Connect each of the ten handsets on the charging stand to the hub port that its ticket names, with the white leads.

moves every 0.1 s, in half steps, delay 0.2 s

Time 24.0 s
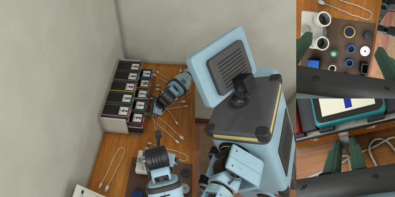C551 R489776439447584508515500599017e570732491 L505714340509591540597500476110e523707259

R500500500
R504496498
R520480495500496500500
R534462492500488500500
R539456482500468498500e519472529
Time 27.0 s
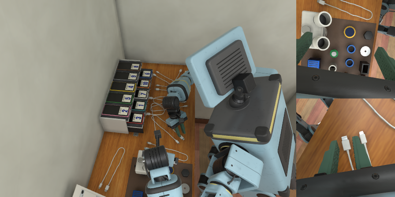C551 R537771398529586459418500442025e564732483 L505714340509591540597500476110e523707260

R500520504502496502500
R500538508502492502500
R500540506500492500500
R500534504
R500526502
R500520500
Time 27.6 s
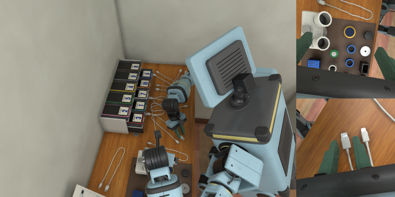C551 R536778399531587461421500438025e565736482 L505714340509591540597500476110e523707259

R500512500
hold
hold
R500506500500500500475
hold
hold
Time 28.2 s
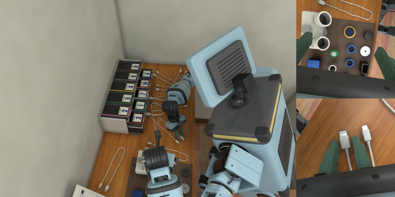C551 R537781399531587461421500438025e565737482 L505714340509591540597500476110e523707259

hold
R498502498500504502500
R494478502500520502500
R490450508500538500500e513472531
R483446517500552500500e520468541
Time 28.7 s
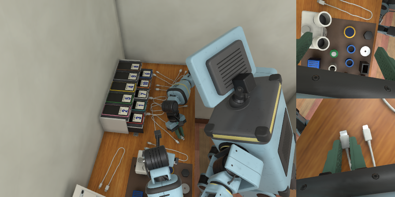C551 R537781399530587460420500441015e566737484 L505714340509591540597500476110e523707259

R475462527500558500500e528478545
R466478536498562500500e534490544
R462488542498562500500e536492542
R460496546498564500500e536494538
R458498548500564500500e532492534
